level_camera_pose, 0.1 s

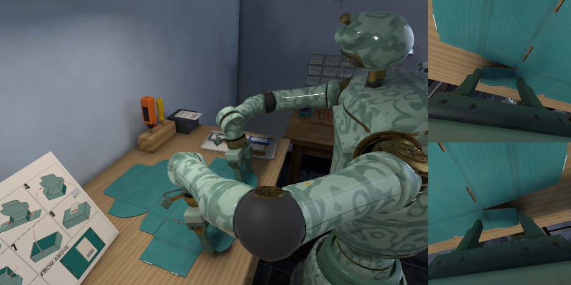R 104 546 723, 27 95 -13, 45 -1 89, 73. L -5 546 469, 29 95 -10, 30 1 95, 73. Base. Camera 576, -1 49 87, 100 1 0
R526636431527595487545499589073 L499637367529595490530501595073 B500500500

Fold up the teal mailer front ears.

R526633429531592475533514593072 L500633368541591495542486590072
